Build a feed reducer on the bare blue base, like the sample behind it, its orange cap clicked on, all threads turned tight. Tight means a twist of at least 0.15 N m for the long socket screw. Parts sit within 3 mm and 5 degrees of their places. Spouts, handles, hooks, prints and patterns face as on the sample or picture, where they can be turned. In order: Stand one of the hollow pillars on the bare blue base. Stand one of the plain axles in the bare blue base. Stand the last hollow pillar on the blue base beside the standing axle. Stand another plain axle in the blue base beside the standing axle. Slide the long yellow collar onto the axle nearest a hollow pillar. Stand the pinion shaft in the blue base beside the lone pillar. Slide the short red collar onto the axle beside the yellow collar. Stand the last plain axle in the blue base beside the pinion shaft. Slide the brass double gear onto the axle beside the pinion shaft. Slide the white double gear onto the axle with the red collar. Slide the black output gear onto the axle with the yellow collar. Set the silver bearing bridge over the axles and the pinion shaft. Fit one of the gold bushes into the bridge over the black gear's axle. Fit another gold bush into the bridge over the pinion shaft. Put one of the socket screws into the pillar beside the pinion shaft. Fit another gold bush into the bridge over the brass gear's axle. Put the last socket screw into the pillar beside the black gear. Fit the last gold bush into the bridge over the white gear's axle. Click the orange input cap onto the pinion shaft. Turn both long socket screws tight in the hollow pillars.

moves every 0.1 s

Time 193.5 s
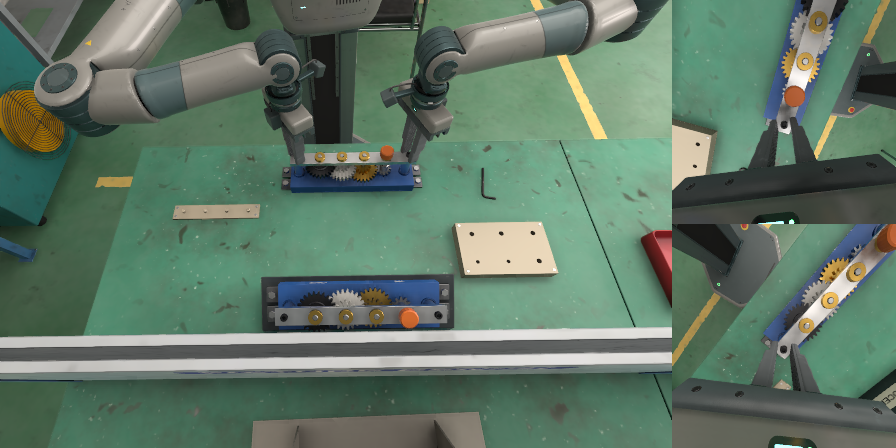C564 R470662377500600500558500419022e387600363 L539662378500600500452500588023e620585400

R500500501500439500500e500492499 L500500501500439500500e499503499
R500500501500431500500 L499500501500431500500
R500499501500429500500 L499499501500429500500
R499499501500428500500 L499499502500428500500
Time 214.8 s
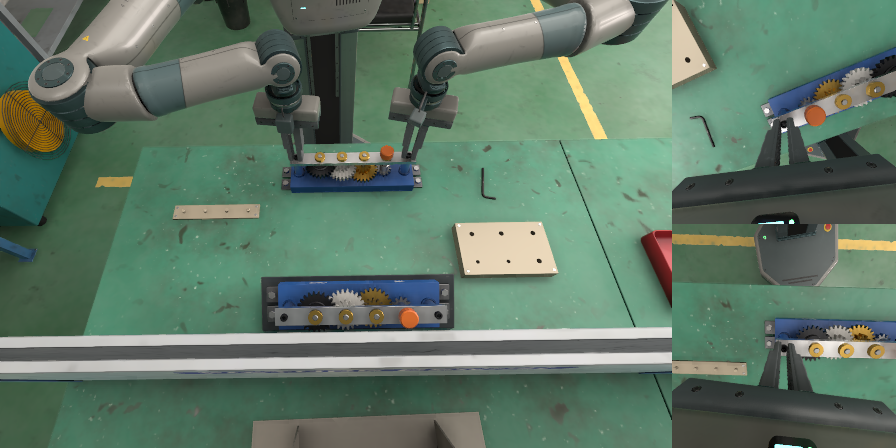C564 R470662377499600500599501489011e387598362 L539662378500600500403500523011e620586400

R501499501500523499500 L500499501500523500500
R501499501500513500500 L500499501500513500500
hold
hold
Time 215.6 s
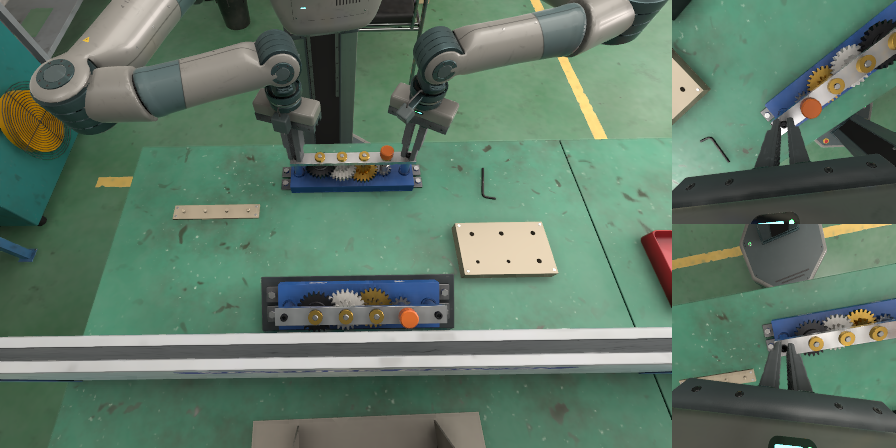C564 R470662377500600500595500469010e387598362 L539662377500600500415500552012e620586400

L500499502500528500500
L500499502500529500500
L500499502500527500500
L500499501500520500500
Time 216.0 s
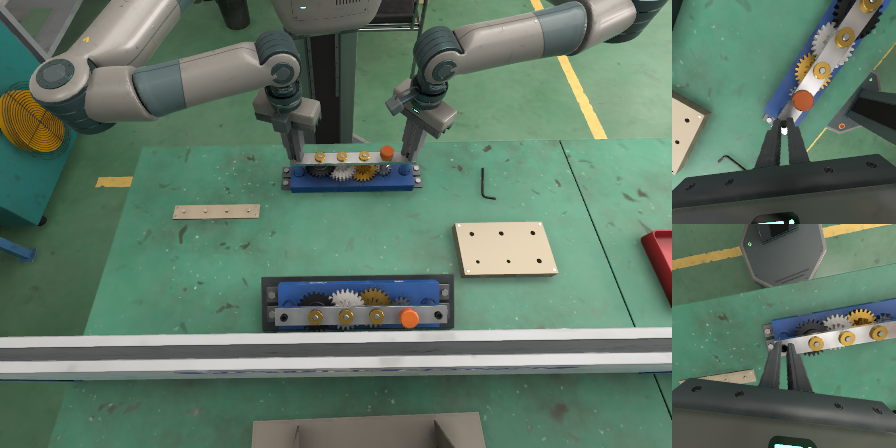C564 R470662377500600500595500469010e387598362 L539662378501600500433500574012e620585400

hold
hold
hold
hold
L500499501500507500500
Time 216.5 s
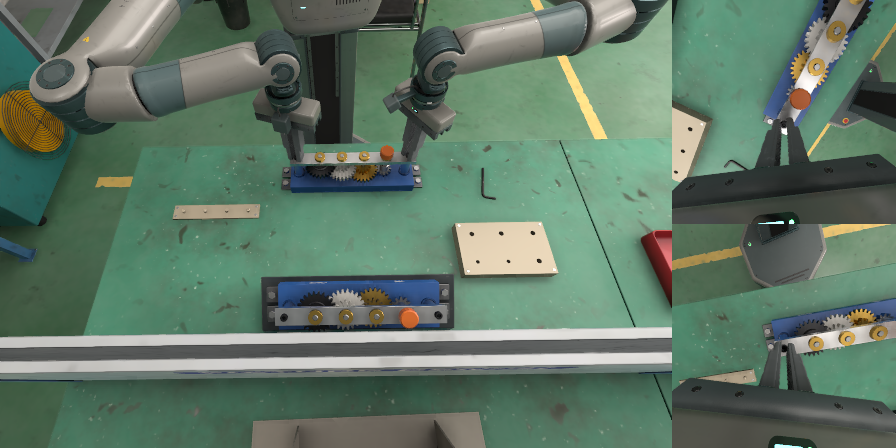C564 R470662377500600500595500469010e387598362 L539662378501600500440500580011e620585400

L500499501500515500500
L500499501500522500500
L500499501500522500500
L500499502500517500500
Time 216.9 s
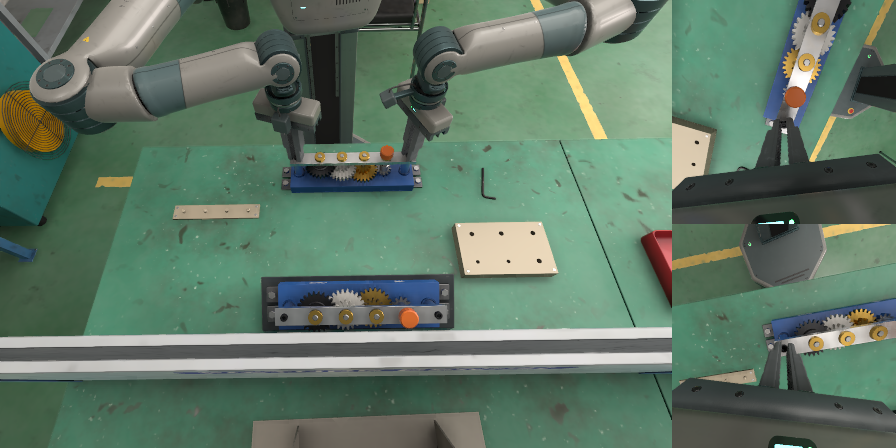C564 R470662377500600500595500469010e387598362 L539662378501600500456500590011e620585400

hold
hold
hold
hold
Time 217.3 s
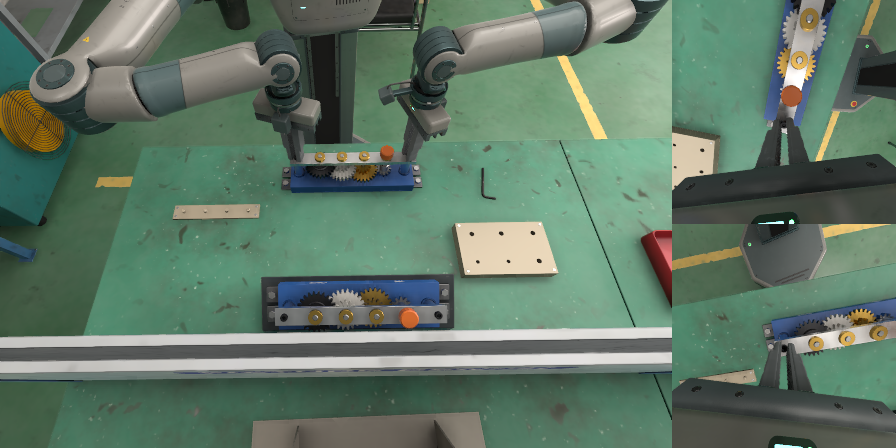C564 R470662377500600500595500469010e387598362 L539662378501600500463500593011e620585400

R501499501500500500517 L500499501500501500517
hold
hold
L500500501
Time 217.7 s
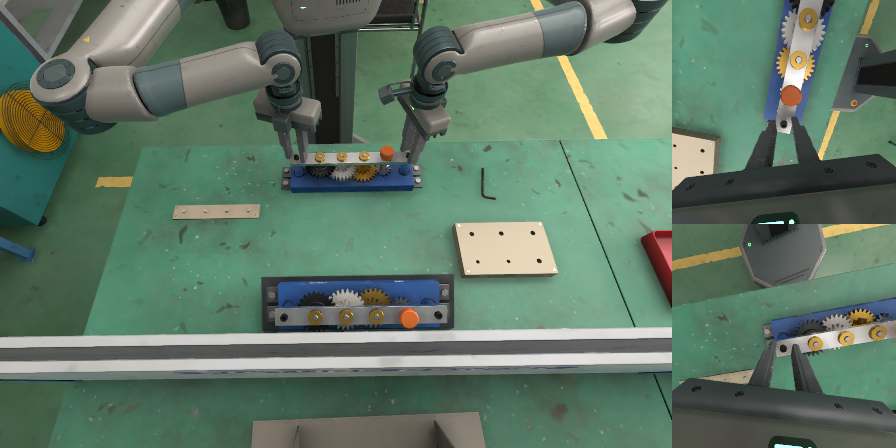C564 R470662377500600500595500469027e387598362 L539662378501600500464500593028e620585400

R499495501e500500500 L500495501500499500500e501495501
R498488502e498492500 L501486502500497500500e502489503
R492477503500499500517 L506474502500493500517
R484468505 L513464504500487500500
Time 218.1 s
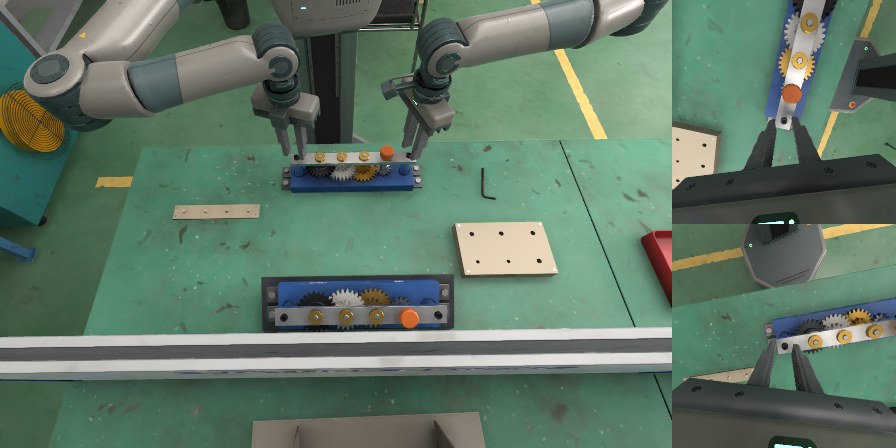C564 R469658377500600500595500469043e387596362 L540657378501600500460500592044e620582400

R475462507 L522460506500482500500
R468459509500500500500 L530458507499478500500
R467459509 L534461508500478500500
R469463508 L533466508500479500500
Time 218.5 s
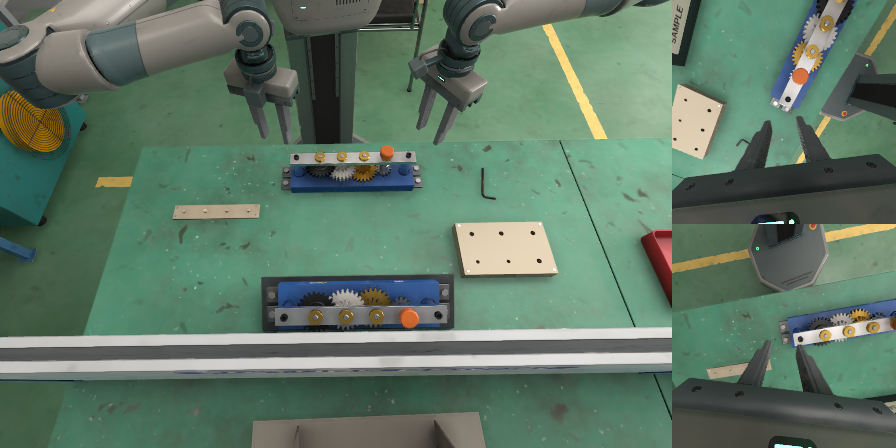C564 R459645379500600500595500469044e377588367 L549644380500600500439500580045e628575408

R475471507 L528473507500483500500
R481478505 L521480505500487500500e514488519
R487486504 L513487503500492500500
L507493502
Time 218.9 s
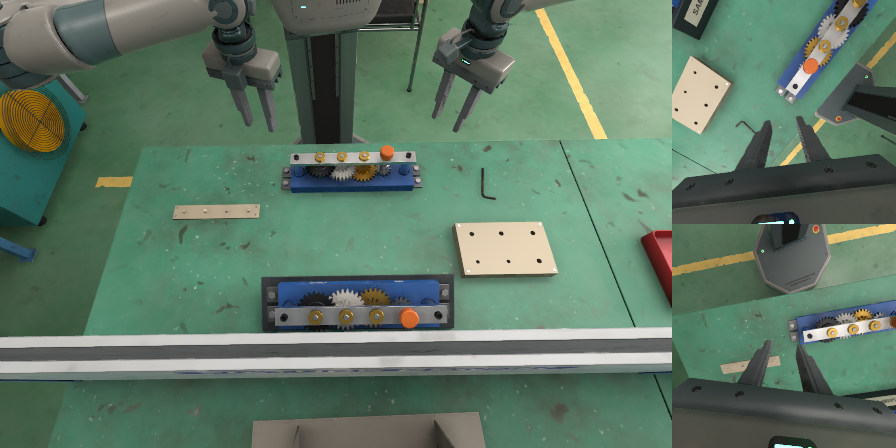C564 R453638381500600500595500469044e370582371 L556638381500600500428500570045e634571416

hold
hold
hold
hold
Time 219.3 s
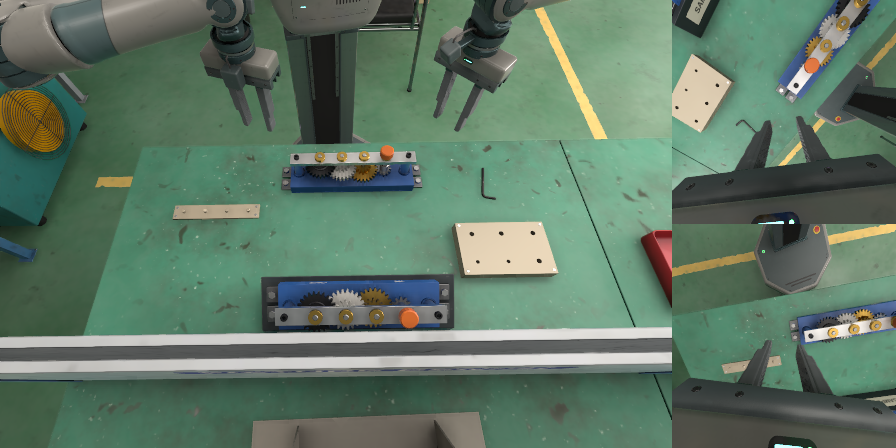C564 R453638381500600500595500469044e370582371 L557637381500600500428500570045e634570417

hold
R500499501
hold
hold
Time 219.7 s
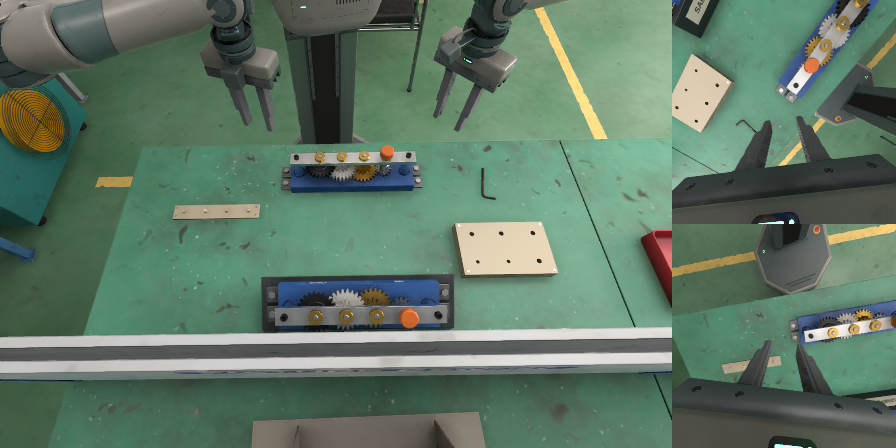C564 R453637381500600500595500469044e370582371 L557637382500600500428500570045e634570416

done
